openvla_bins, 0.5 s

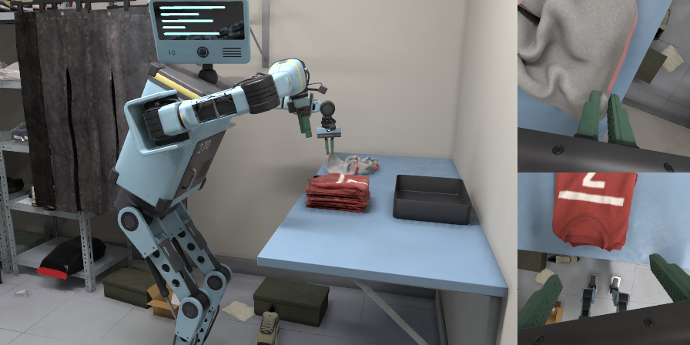R 165 -142 1672, 21 96 21, 5 20 -98, 108. L 339 -98 2279, 8 97 24, -98 4 17, 11. Base. Camera 1361, 0 -97 -25

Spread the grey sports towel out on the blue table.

132 123 127 123 95 95 249 136 73 85 120 142 103 12 128 128 128
